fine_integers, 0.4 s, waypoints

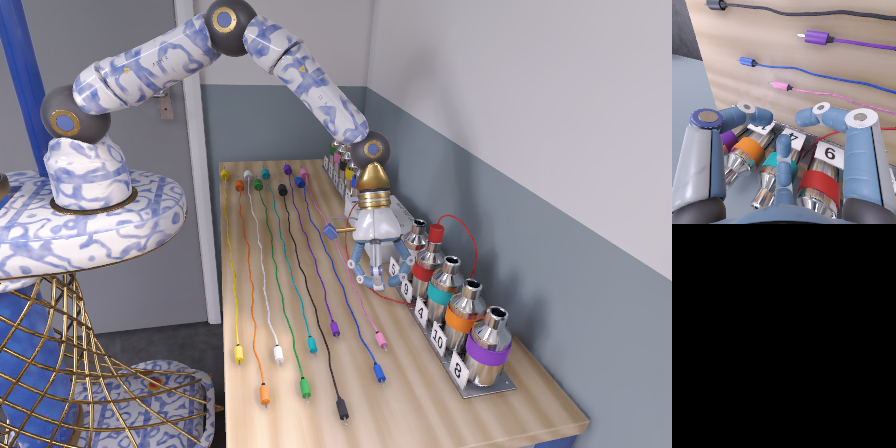R 584 -302 91, 3 -43 -90, 43 82 -38, 28, tips 0 -22 133, 19 11 132, -19 11 133. Base. Camera 316 -892 559, 25 85 -47, 97 -25 6
58422,-30170,9069,6431,28740,-6431,2788,0,-2216,13281,1883,1098,13230,-1895,1091,13258,0,0,0

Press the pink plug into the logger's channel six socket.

57921,-31292,3762,133,29636,-10279,2822,0,-2215,13281,1903,1119,13245,-1912,1066,13216,2,21,1
